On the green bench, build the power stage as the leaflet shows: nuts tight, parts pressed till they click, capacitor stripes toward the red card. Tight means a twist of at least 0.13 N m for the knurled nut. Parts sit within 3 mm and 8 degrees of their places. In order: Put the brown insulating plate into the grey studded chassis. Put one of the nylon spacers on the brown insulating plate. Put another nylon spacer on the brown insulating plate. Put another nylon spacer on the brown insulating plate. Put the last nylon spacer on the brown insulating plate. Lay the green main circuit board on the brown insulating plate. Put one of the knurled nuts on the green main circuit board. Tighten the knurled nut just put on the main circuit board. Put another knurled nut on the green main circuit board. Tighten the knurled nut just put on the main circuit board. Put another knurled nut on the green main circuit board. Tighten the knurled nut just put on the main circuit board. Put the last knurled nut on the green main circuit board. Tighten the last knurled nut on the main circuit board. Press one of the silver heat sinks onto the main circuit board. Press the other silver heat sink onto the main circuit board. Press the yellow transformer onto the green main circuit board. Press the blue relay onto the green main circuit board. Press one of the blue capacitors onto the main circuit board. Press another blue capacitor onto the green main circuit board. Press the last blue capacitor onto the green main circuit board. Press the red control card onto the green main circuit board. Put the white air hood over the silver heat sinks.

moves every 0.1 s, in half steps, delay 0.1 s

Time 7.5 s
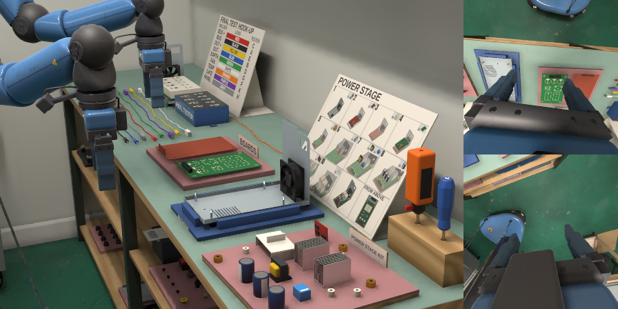C519 R440618552500600500526500403094e378583597 L450618680500600500474500597094e374572704

hold
B501498500
B505494501
B509487503
B514481504
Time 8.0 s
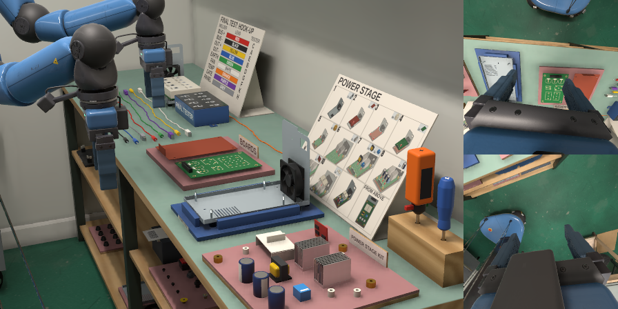C519 R442617551500600500526500403094e381583595 L451617679500600500474500597094e377572702

B518475504
B522470505
B525465507
L501500498 B529461508
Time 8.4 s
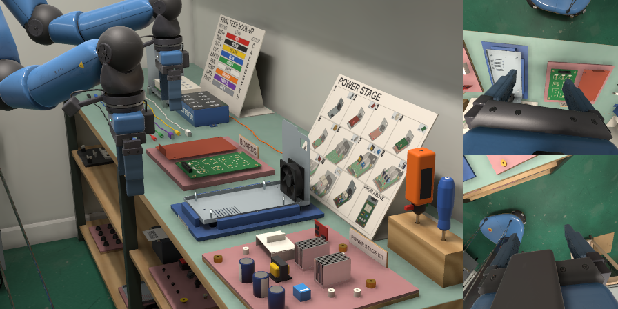C519 R457618543500600500528500404094e395583586 L464618670500600500472500596094e389572693

B531458508
B533455508
B534453509
B535452509
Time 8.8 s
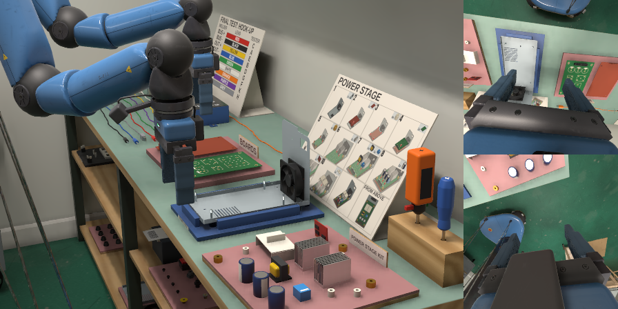C519 R480618531500600500530500405094e416583573 L483618659500600500470500595094e407572679

B535452509
B535452509
R499498502 B534454509
B533456508
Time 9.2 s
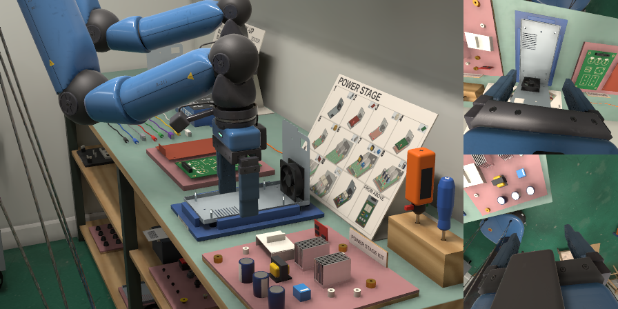C519 R504618519500600500533500406094e439583559 L504618647500600500467500594094e427572665

B530459508
B527463507
B524467506
B521472505
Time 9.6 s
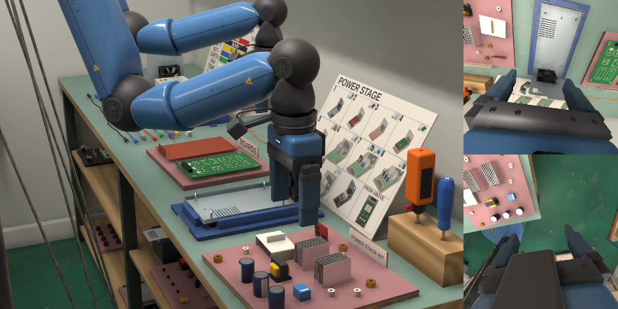C519 R522618511500600500535500406094e454583551 L520618639500600500465500594094e440572657

B516477505
B512483503
B508489502
hold
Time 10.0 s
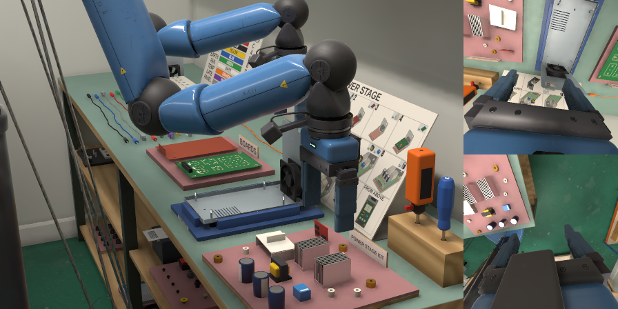C519 R533618506500600500536500407094e465583544 L529618634500600500464500593094e451572650

hold
hold
hold
hold
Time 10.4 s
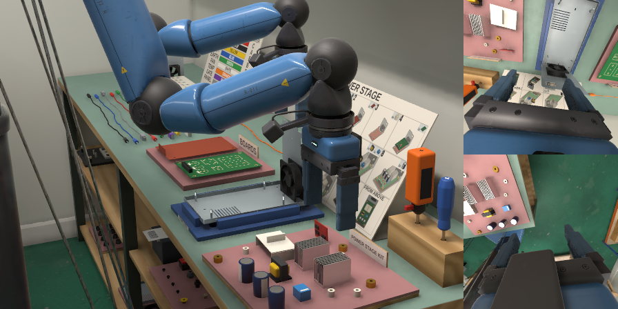C519 R533618506500600500536500407094e467583544 L529618634500600500464500593094e452572650

hold
R494502521500502500460 L488500516500504500460
R482502547500504500460 L470500540500510500460
R470508572500506500460 L451498564500516500460
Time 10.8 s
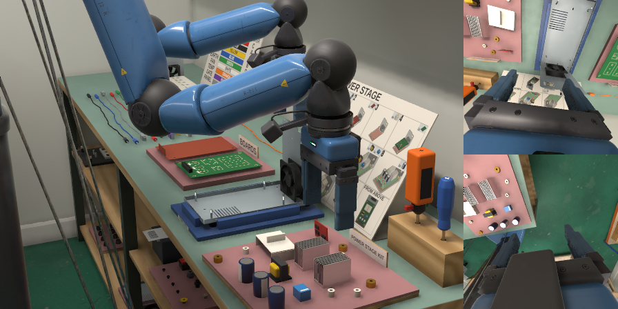C519 R532618509500600500535500406094e466583545 L527618636500600500466500594094e450573651

R462514592500508500500 L436498580500522500460
R458516604500510500460 L429500589500526500460
R459514607500510500460 L429500592500530500460
R459512607502512501462 L429504592502532501469
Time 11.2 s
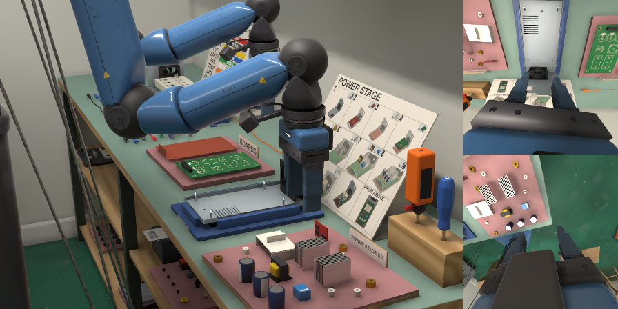C519 R524621530500600499529499404057e454587554 L513618654501600500484500599039e438580658

R459508607503514500500 L429508592502534501500
R459506607503514500500 L428512594502538501500
R459502610502514501500 L427514595502538501500
R458500611502514501500 L427514595502540501500
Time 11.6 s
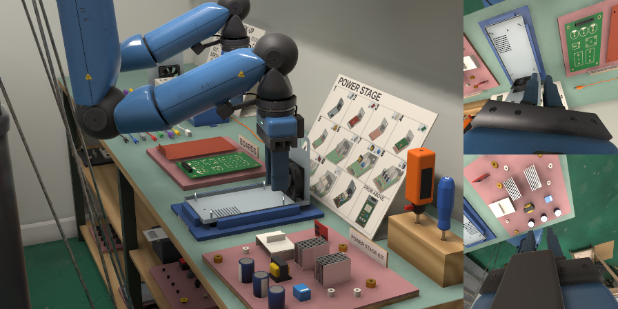C519 R514623557500600499517499401026e438589560 L495620678500600500514500599016e420587665

R457500608503514500500 L428512594502540501500
R460498605503512500500 L428508594502540501500
R463504600502512501500 L428506594502542501500
R470532578502510501500 L431504593502542501500
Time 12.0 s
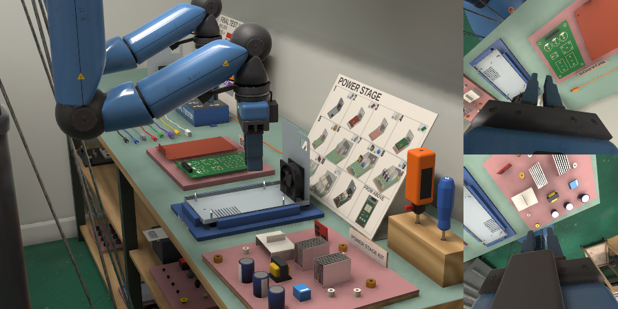C519 R505623578500600499509499400026e432589559 L481622696500600500541500591016e412588666

R481560554502508501500 L430502595502540501500
R491562528503506500500 L428500594502538501500
R497550510503504500500 L430500595502538501500
R500528503 L429498596502538501500
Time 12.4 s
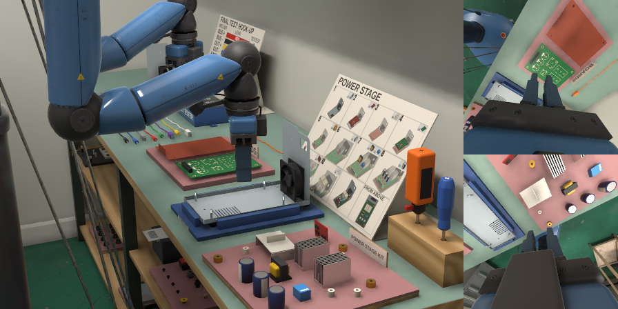C519 R502635588500600500503500400026e429589557 L463622719500600500569500572016e407589668

L430500595502536501500
R500500500 L436512587502534501500
L444532576502532501500
L460560555502528501500
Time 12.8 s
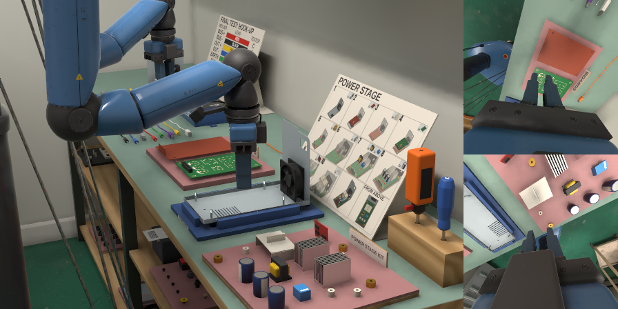C519 R501637588500600500502500400026e429589557 L450624736500600499584500554016e407588672

L476582532502522501500
L488576516502516501500
L497554508503512500500
L500528503
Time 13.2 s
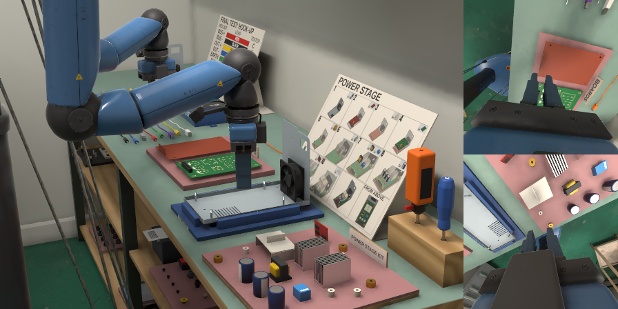C519 R502637588500600500502500400026e429589557 L445641743500600500592500540016e406588673

L500510500
L500500500500500500500
hold
R500500500 L500500500
R500508500e500510500 L500510500e500508500
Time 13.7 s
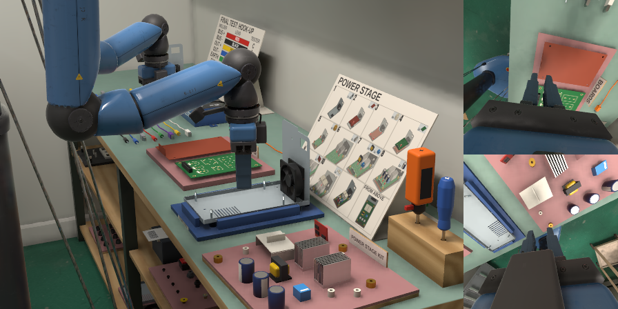C519 R502637588500600500502500400026e429589557 L445642743500600500592500539016e406588673

R500524500e500524500 L500524500e500524500
R500538500e500536500 L500538500e500536500
R500548500e500540500 L500548500e500540500
R500550500e498540499 L500548500e500540500
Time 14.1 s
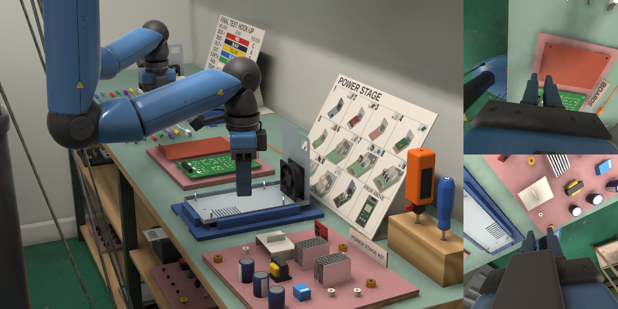C519 R502643588500600500502500400026e429596557 L445649743500600500592500539016e406595673

R500542500e500540500 L500540500e500540500
R500536500e500540500 L500536500e500540500
R500536500e500540500 L500538500e500540500
R500538500e500540500 L500538500e500540500
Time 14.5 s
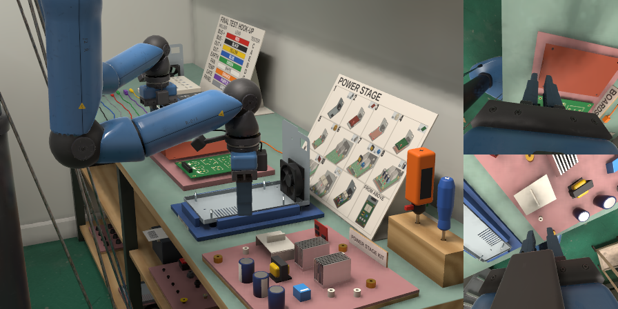C519 R502652588500600500502500400026e429602557 L445657743500600500592500539016e406602673

R500532500e500540500 L500532500e500540500
R500516500e502530501 L500516500e502530501
L500504500
hold
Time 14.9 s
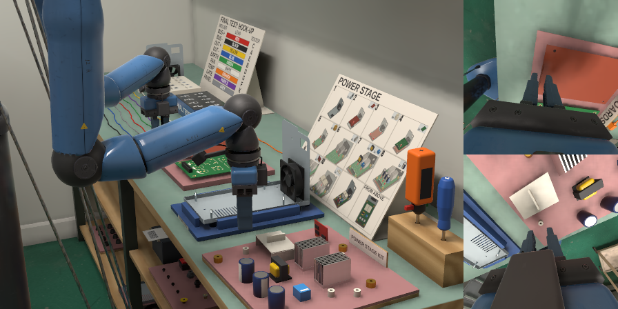C519 R502658588500600500502500400026e429611557 L446664743500600500592500539016e406610673

hold
hold
L500512500
L500524500
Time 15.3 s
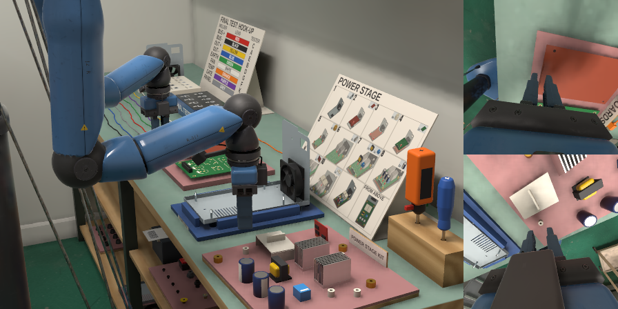C519 R502658588500600500502500400026e429611557 L445664743500600500592500539016e406610673

L500528500
L501524498
L500512500
hold
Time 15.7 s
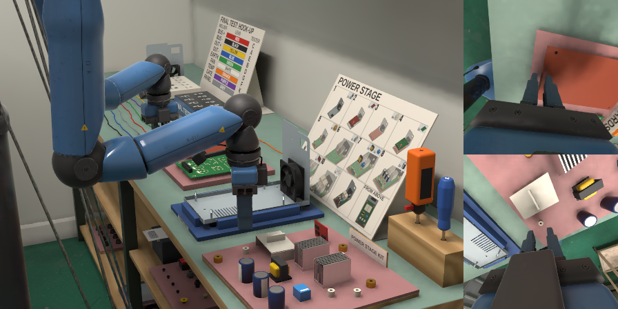C519 R502658588500600500502500400026e429611557 L446669743500600500592500539016e406610673

hold
L500500500500502500484
hold
L500500500500500500500
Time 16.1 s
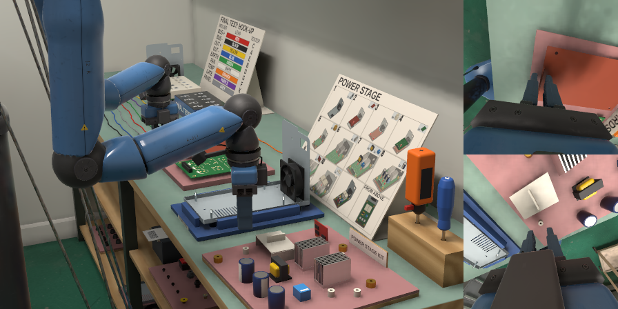C519 R502658588500600500502500400026e429611557 L446670743500600500592500539016e406610673

hold
hold
hold
R500504500 L500498500
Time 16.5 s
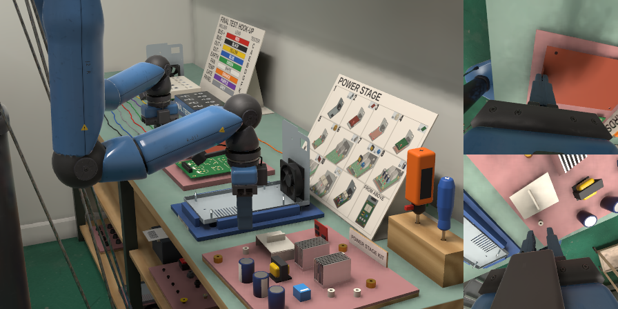C519 R502658588500600500502500400026e429611557 L446670743500600500592500539000e406610673

R500522500500502500500 L500492500
R500542500 L501482496
R500550500498500499500 L505466481
R498544499 L510454460
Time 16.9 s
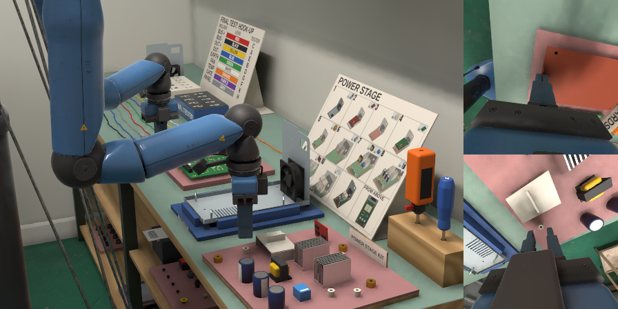C519 R502665588500600500502500400026e429611556 L446667742500600500592500539000e406610673

R498526499 L517460435
L523474414
L526486404
L525492401
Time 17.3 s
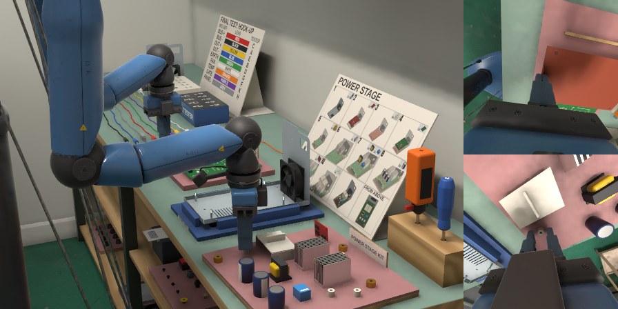C519 R502670588500600500502500400026e428611556 L450659726500600501592500538000e402611665

L526496404498502499500
L526500404
L525500401
L525500401
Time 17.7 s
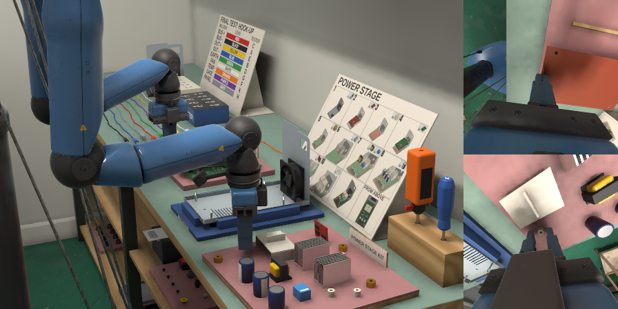C519 R502670588500600500502500400026e428611556 L456659704500600500593500538000e394611657

L527502402
L527502402498502499500
L527500402
L527500402
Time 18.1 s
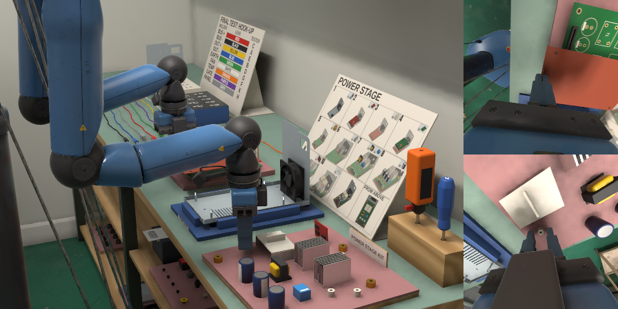C519 R502670588500600500502500400026e428611556 L462658680500600501593500537000e386610657

L527500402
L525500401
L525502401
L528502401497502500500
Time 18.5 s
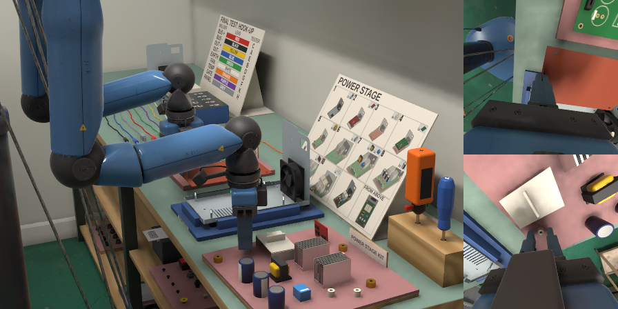C519 R502670588500600500502500400026e428611556 L467659661500600501593500537000e387610661

L529502403
L528504408
L520510425498500499500
L513514447
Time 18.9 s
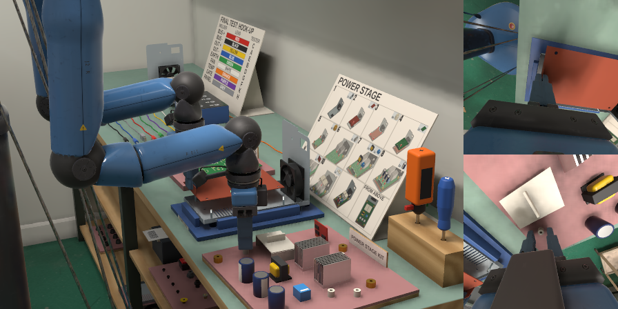C519 R502670588500600500502500400026e428611556 L473659641499600500593500536000e396611662

L508510473
hold
L501500498
hold
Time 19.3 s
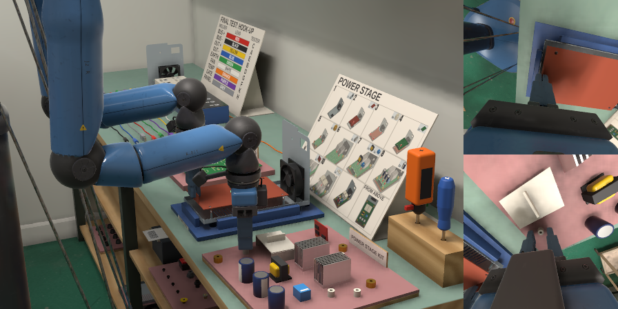C519 R502670588500600500502500400026e428611556 L474661635500600500593500536000e399611661

hold
L502502501
L502504501
L503506500
L501508498
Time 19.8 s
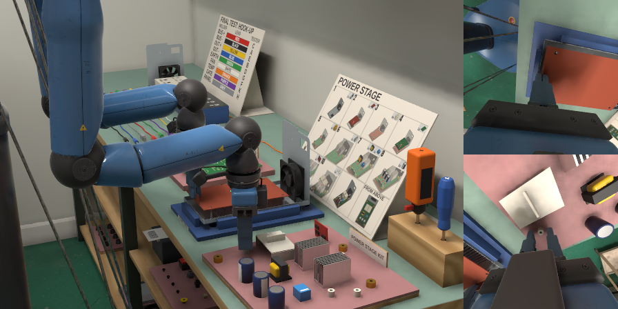C519 R502670588500600500502500400026e428611556 L474662636500600500593500536000e399611661

L500512500
L497514500
L500516500
L500516500
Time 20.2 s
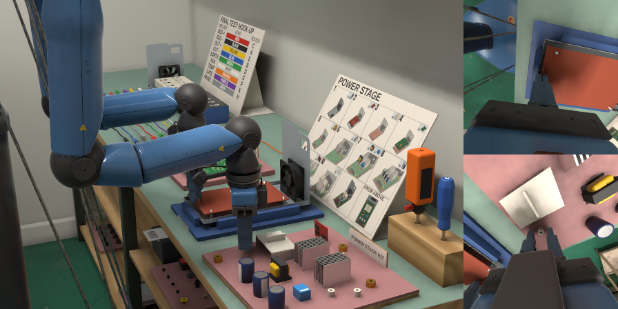C519 R502670588500600500502500400026e428611556 L474664636500600500593500536000e399611661

L500514500
L500512500
hold
hold
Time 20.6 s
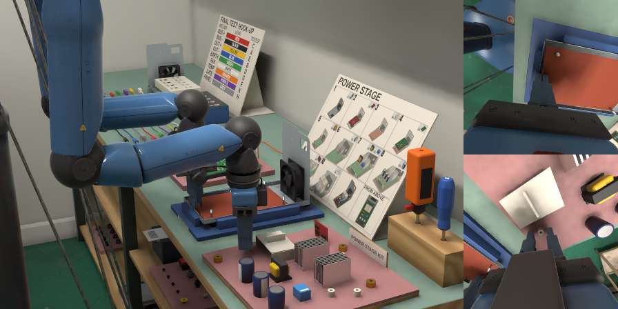C519 R502670588500600500502500400026e428611556 L474668635500600500593500536000e399611661

hold
R500516500
R503530500502500501481 L500500500500500500512
R503520500
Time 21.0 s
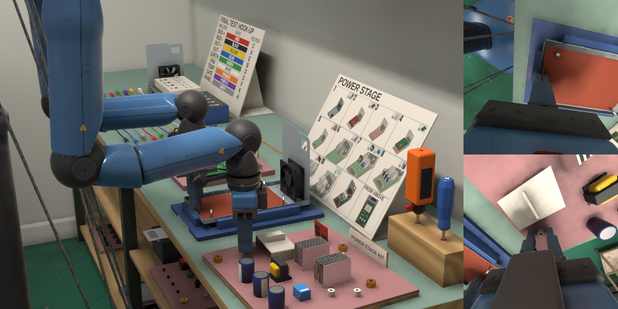C519 R502672588500600500502500400026e428611556 L474668635500600500593500536000e399611661

R500504500500500500500 L500500500
hold
R500500500
R500500500
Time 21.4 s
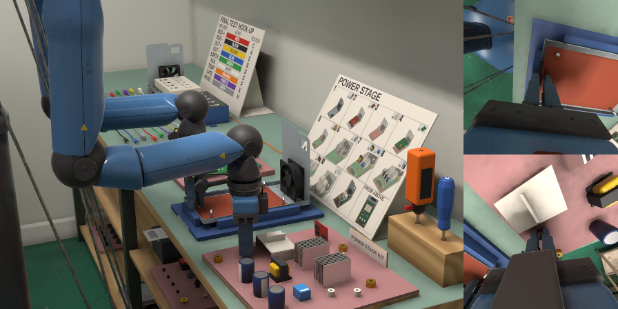C519 R502674588500600500502500400011e429611556 L474668635500600500593500536012e399611661

L500496500
R500494500 L500484500
R499484502500502500500 L499472504
R497464508500518500500 L496472525
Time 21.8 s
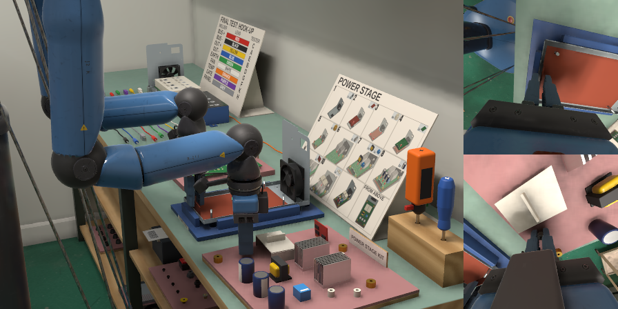C519 R502672588500600500501500400011e428611556 L474665636500600500593500536012e399611661

R492444517500536500500 L493478552
R476446545500556500500 L489488580
R462460572500572500500 L487496599500498500512
R458478584500580500500 L487498606
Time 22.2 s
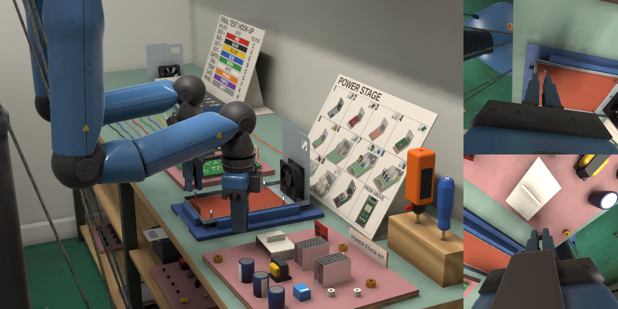C519 R497662597501600500461500408011e429611555 L472662652500600499593500537012e393611662

R457494586502582501500 L487500606
R455502589502580501500 L487500609503498500500
R455502589502576501500 L488500611
R463508575502560501500 L485500615
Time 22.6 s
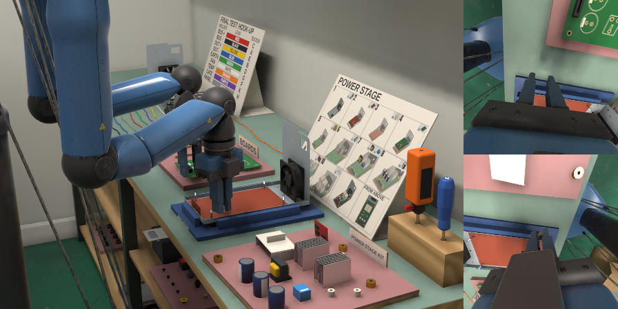C519 R487661617501600499415500447011e435611557 L469661676500600499593500538024e392611659

R474516553502540501500 L484500616503498500500
R485514529502522501500 L486502610
L489506603
R499500502 L492516577
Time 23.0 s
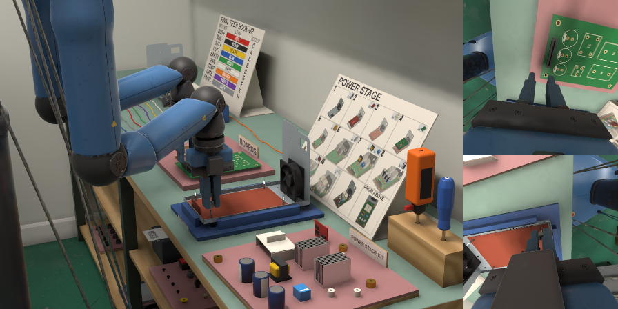C519 R483663624500600500407500464011e437611560 L466662698500600499592500538024e396611659

L495526546
L499522524
hold
hold
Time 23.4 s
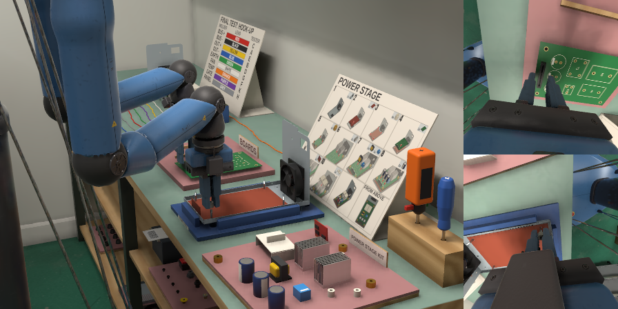C519 R483663624500600500407500464011e437611560 L465666707500600500592500538024e400611662

hold
hold
R500502500
R500506500
R501508498
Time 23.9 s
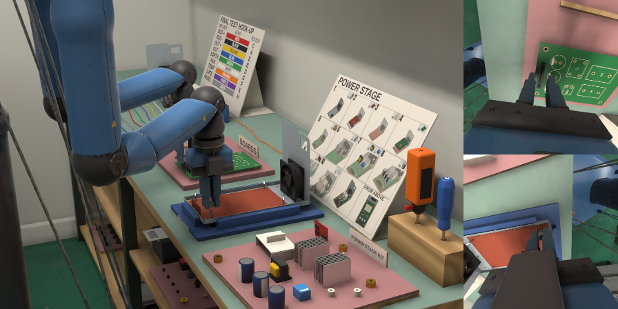C519 R483663624500600500407500464011e437611560 L465666707500600500592500538024e400611662

R501510498
R500510500
R500510500
R500510500
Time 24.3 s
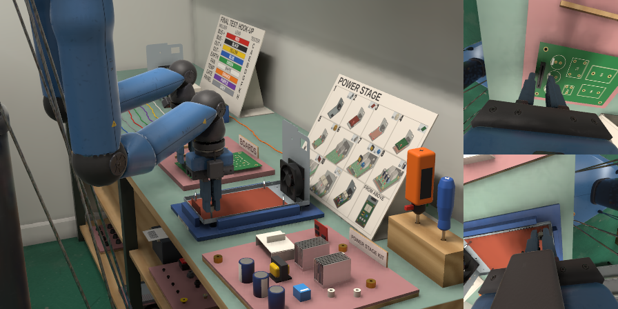C519 R484666624500600500407500464011e437611560 L465666707500600500592500538024e400611662

R500510500
R500510500
R500510500
R500510500
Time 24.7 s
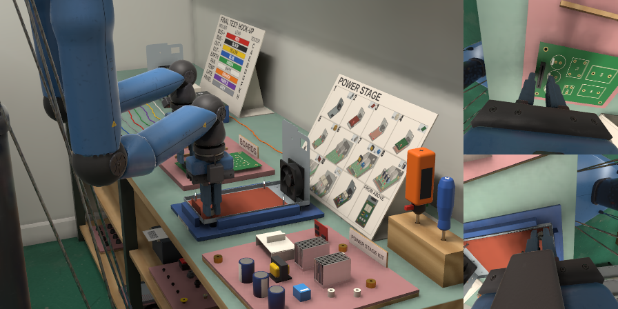C519 R484668624500600500407500464011e437611559 L465666707500600500592500538024e400611662

R500508500
R500504500
R500502500
hold
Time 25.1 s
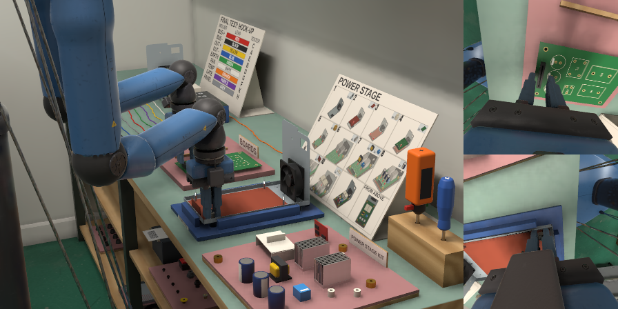C519 R484670624500600500407500464011e437611559 L465666707500600500592500538024e400611662

hold
R500498500500500500510
R500498500500500500507
hold
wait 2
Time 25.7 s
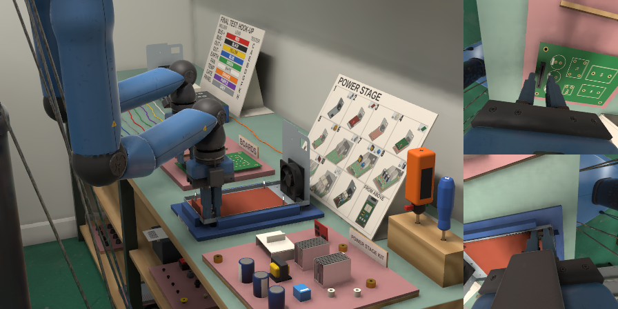C519 R484670624500600500407500464017e437611559 L465666707500600500592500538024e400611662

R500490500
R498476499
R500458500
R504444498
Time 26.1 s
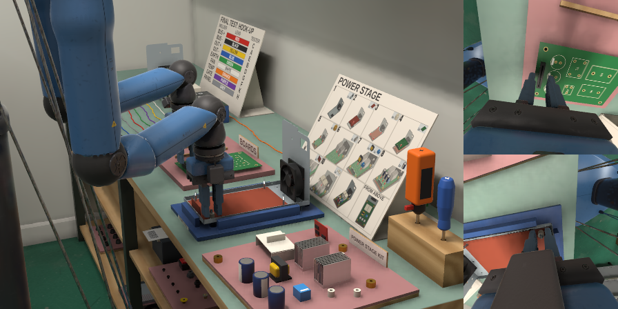C519 R484666624500600500407500464018e437611560 L465666707500600500592500538024e400611662

R527450481
R560466458500500500504
R584482443 L500500500
R591494437
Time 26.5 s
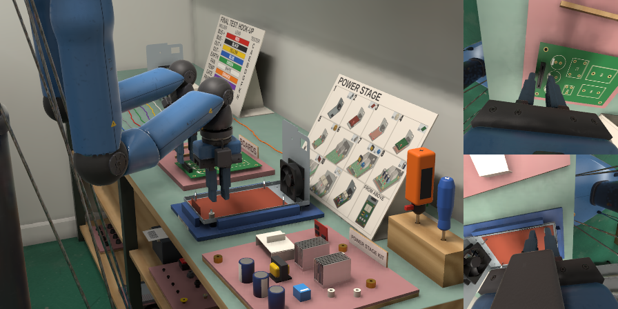C519 R490657620500600500407500464018e438611561 L465666707500600500592500538024e400611662

R593500435
R594500436
R594500436
R594502436
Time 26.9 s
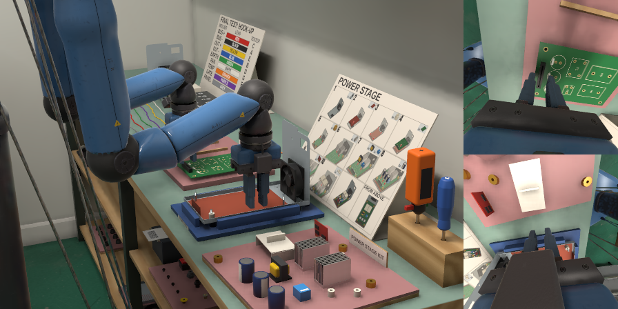C519 R511656606499600501407500464018e444611564 L465666707500600500592500538024e400611662

R595502435
R594500433
R593500435
R594502436
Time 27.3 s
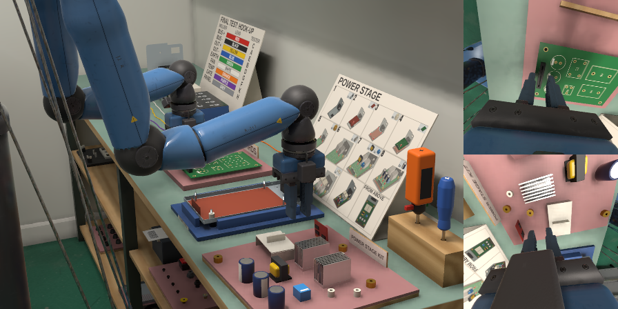C519 R532656591499600501407500464022e457609566 L465666707500600500592500538024e400611662

R577522448
R552552465
R527560481
R509552494
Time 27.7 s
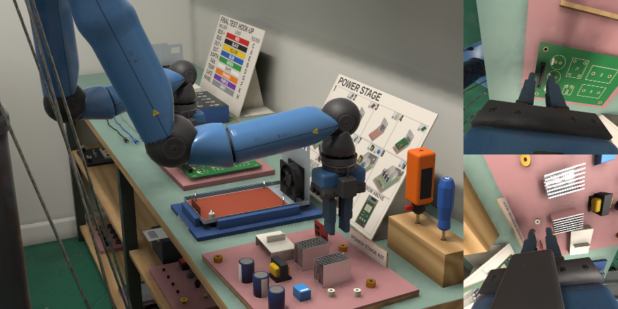C519 R548662580499600500407499464022e470605566 L466666707500600500592500538024e400611662

R500534500
hold
hold
hold
